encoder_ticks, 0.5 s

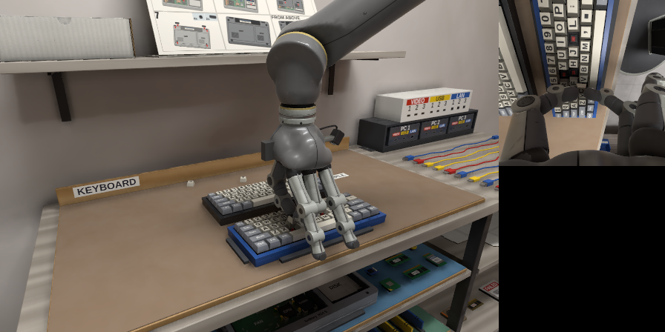R joints 73 44 74 124 -72 66 -141, 478 -95 62, 0 -1 -100, -92 40 0, 7, tips 0 -17 158, 30 115 165, 0 13 160, -30 110 168. Torso joints 686. Base. Camera 203 349 352, 61 -71 -35, -76 -65 -2
2873,2551,2888,3463,1224,2793,447,7,0,-17,158,30,115,165,0,13,160,-30,110,168,686,0,0,2048

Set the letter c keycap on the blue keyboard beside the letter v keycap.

2866,2555,2886,3468,1219,2787,453,0,0,-15,157,30,117,163,0,11,158,-30,110,168,686,0,0,2048
